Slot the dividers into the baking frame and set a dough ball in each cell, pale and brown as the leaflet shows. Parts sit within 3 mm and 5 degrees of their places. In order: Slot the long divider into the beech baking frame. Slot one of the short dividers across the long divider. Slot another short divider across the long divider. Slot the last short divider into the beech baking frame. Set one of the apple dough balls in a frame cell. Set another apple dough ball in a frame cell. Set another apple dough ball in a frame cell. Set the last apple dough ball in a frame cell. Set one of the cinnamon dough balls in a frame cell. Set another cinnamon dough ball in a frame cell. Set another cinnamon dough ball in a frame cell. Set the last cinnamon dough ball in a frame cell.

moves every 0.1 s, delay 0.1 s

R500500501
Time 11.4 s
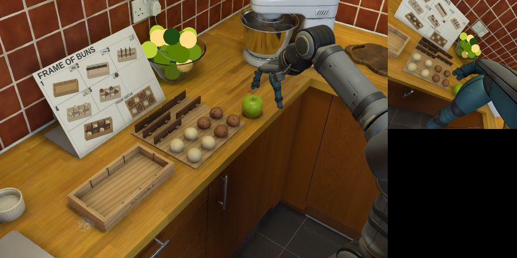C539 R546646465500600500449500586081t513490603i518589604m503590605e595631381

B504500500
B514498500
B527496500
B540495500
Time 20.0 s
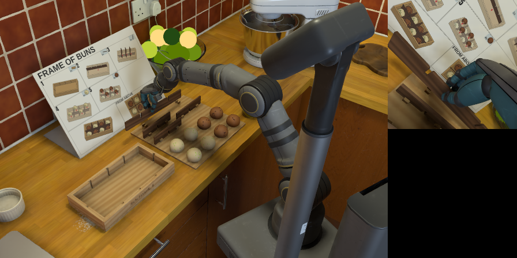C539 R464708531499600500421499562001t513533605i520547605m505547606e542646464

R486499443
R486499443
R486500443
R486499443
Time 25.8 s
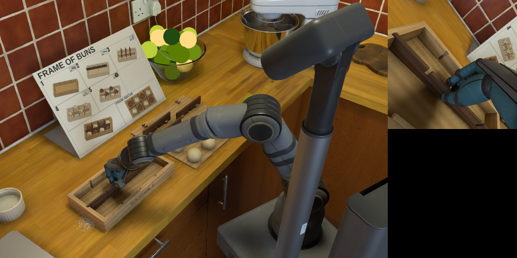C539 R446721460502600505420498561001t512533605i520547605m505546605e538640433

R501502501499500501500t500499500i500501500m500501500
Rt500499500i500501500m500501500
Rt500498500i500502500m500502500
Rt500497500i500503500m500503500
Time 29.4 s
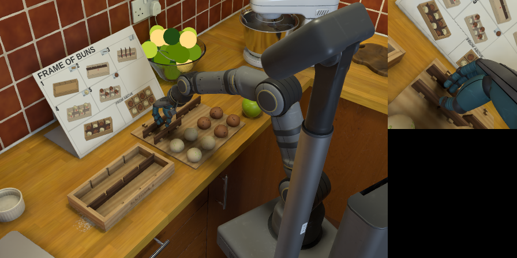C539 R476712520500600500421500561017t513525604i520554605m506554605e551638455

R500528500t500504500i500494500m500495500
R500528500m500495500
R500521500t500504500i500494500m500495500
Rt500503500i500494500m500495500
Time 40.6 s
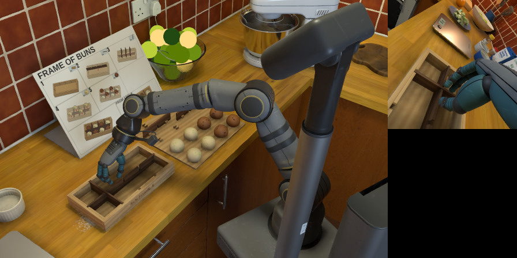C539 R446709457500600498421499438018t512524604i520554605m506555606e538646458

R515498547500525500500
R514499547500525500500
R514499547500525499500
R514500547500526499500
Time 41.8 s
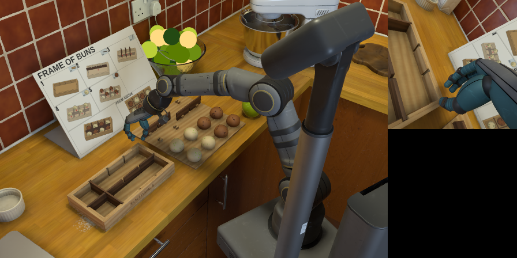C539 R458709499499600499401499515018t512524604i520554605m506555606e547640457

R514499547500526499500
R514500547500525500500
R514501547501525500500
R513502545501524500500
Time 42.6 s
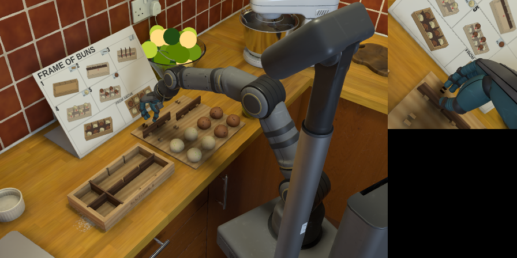C539 R465711526500600500419500559018t512524604i520554605m506555606e543644460

R502502505500502500500
hold
hold
hold
R500510500
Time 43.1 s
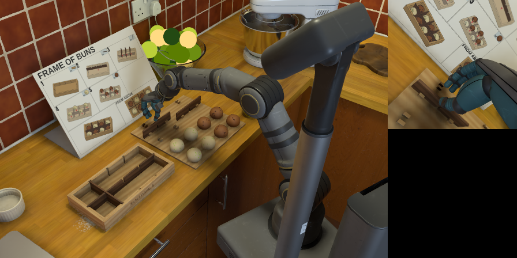C539 R466712528500600500421500561018t512524604i520554605m506555606e542645461

R500520500t500502500i500498500m500496499
R500528500t500504500i500495500m500494499
R501528500
R501521500t500504500i500495500m499495500
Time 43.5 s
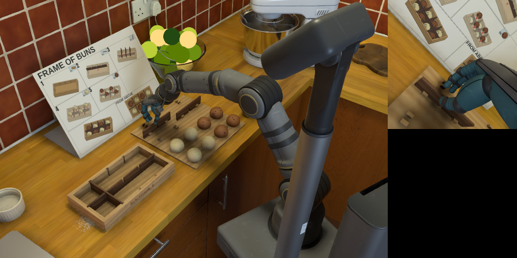C539 R466716527500600500421500561014t513526604i520552605m506552605e541645462

Rt500504500i500495500m499496500
Ri500495500m500496500
Rt500504500i500495500m500495500
Rt500501500i500495500
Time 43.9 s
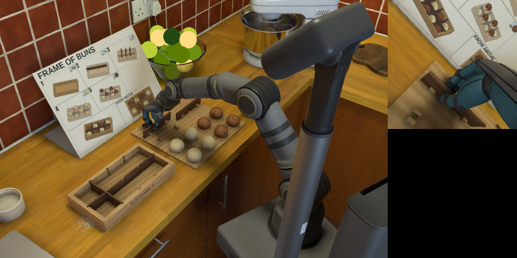C539 R466722527500600500421500561004t513530604i520546606m505546605e541646463

Rt500503499i500498499m500499499
R501499501t501507498i499497498m500498498
R501495501i499497498
R501488500i499499498
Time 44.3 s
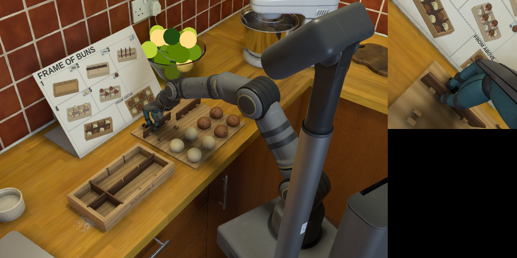C539 R466722527500600500421500561002t513530604i520544606m506545605e541647463

R501476499
R500466496500499500500t501506498i499498498
R498464488500495500500
R496468478500489500500
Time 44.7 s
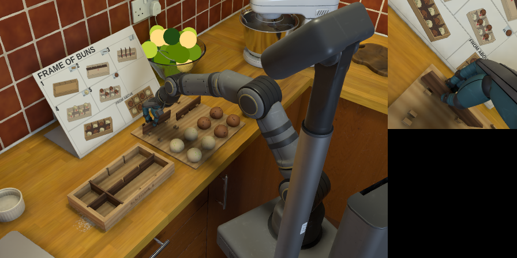C539 R466716527500600500421500561002t513531604i520545605m506545605e542645461

R494477469500483500500
R494487466500478500500
R494494464500475500500
R494497464500474500500
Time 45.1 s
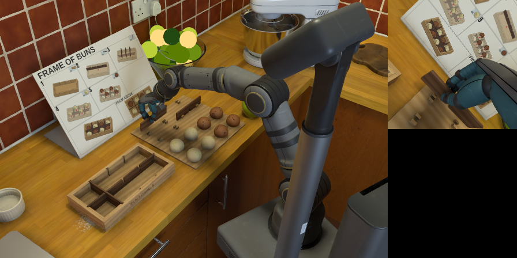C539 R464708519500600500413500549002t513531604i520546605m506545605e545642459

R494499464500474500500
R493499464500474500500
R494500464499474500500
R494499464499474500500
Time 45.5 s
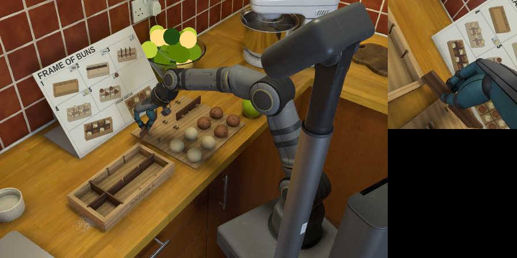C539 R462708510500600501404500527002t513531604i520546605m506545605e548640458

R494499464499474500500
R494499464500474500500e498501500
R493500464500474500500e497502500
R493500464499474500500e496502501
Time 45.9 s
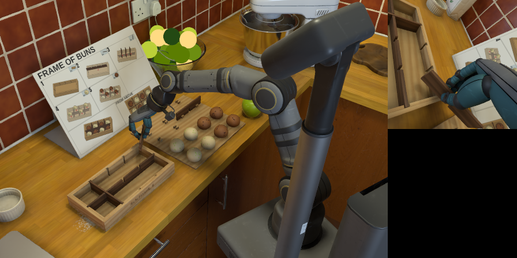C539 R460708497500600501400500496002t513531604i520546605m506545605e549640459

R493499464499474500500e495503502
R494499464499474500500
R494499464500474501500
R494499464500474501500
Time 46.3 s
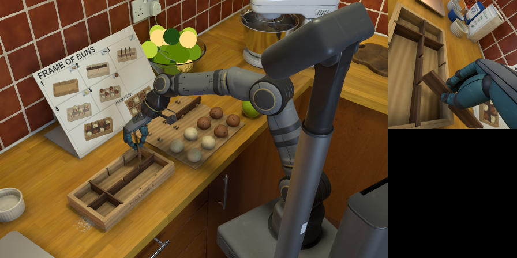C539 R458708486500600500405500469002t513531604i520546605m506545605e548641459

R494500464499474500500
R494500465499474500500
R494500465500474500500
R494501465500474500500
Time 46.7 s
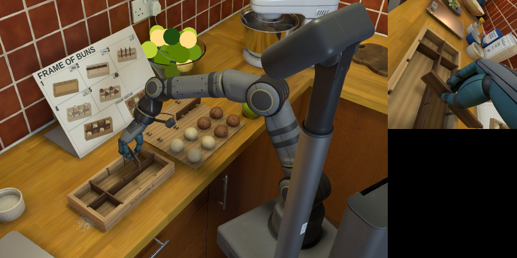C539 R456708474500600500417500444002t513531604i520546605m506545605e545643460

R494501469500477500500
R495503474499482500500
R497505481499488500500
R498507487499493500500
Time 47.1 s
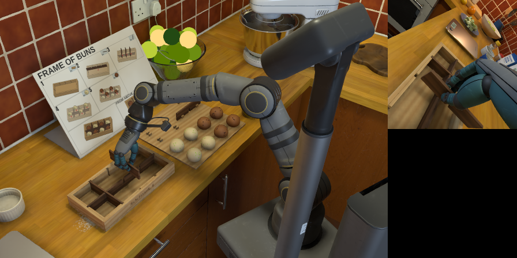C539 R454708464500600500434500425002t513531604i520546605m506545605e541645461

R499506492500496500500
hold
R501501499
hold
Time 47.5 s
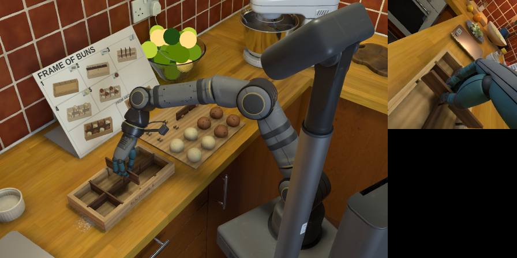C539 R453710461500600500439500421002t513531604i520546605m506545605e540646461

hold
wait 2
R501501500501499500500
R501503499502497500500
R501505499
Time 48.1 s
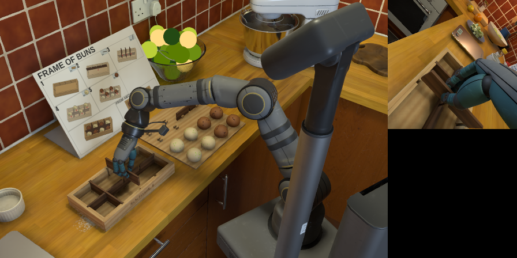C539 R453710461500600500439500421002t513531604i520546605m506545605e540646461

R501506500
R501507500
R500506501
R499504502
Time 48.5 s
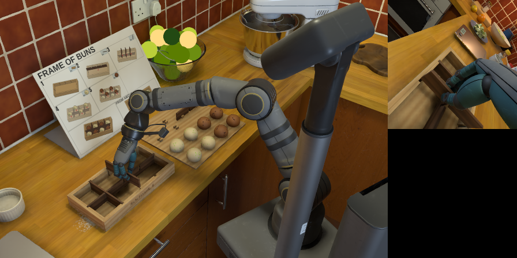C539 R454713460500600502441502419002t513531604i520546605m506545605e539646461

R498502503
R499501502501500501500
R501502501502500502500
R502503500503500503500t499505498i500497499
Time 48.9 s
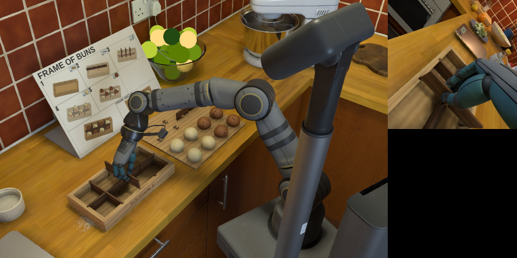C539 R453714461500600502441502419002t513531604i520546605m506545605e539647462

R502504500503500504500
R502504499
R502504499502500502500
R502502499501500501500
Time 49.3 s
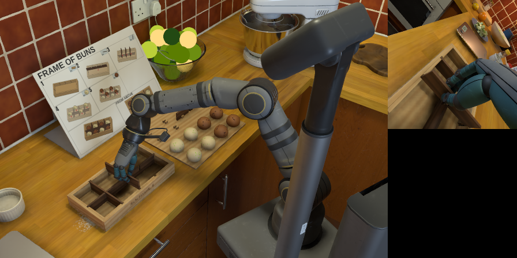C539 R453715461497600505441502419002t513531604i520545605m506545605e540646461

hold
hold
hold
R502505501501500502500
R503510500502501503500
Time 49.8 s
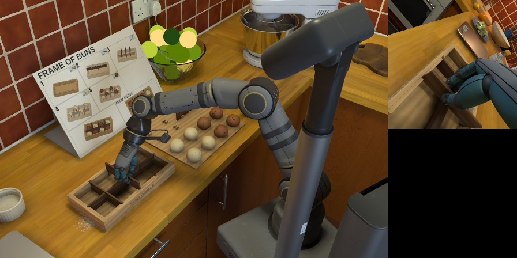C539 R453715460496600506441502419002t513531604i520545605m506545605e541645461

R503514500
R502515500
R501514500500500501500
R501512501t501503499i500498499
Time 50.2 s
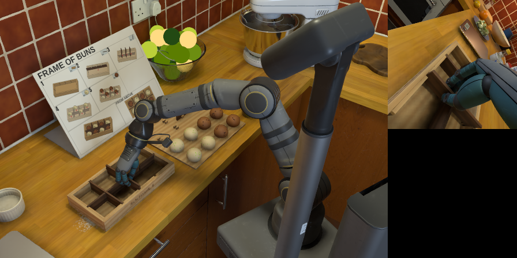C539 R454719460493600508440502420002t512531604i520545605m506545605e541645461

Rt500501500i500499500m500499500
R500504501t500499500i500501500m500501500
Rt500499500i500501500m500502500
Rt500498500i500502500m500502500
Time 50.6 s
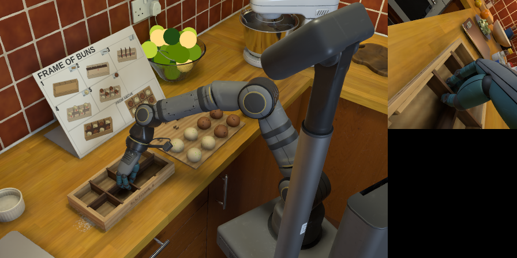C539 R454722460493600507440502420003t512530604i521546606m506546605e541646462

Rt500497500i500503500m500503500
Rt500495500i500507500m500507500
hold
Rt501498500
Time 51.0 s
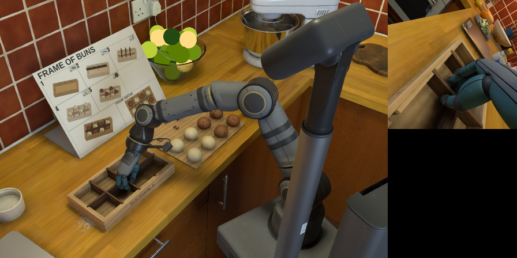C539 R454722460493599507440502420008t512528604i520548605m506548605e541646462

Rt501499500
hold
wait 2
R501485501t500499501
R502471503500501500500
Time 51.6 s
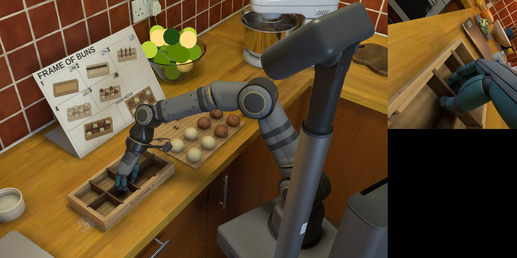C539 R454722460493600507440502420016t513525604i521554605m506554605e541646462

R507461513500506500500
R512461526499512500500
R518471539498519500500
R521483547498523500500
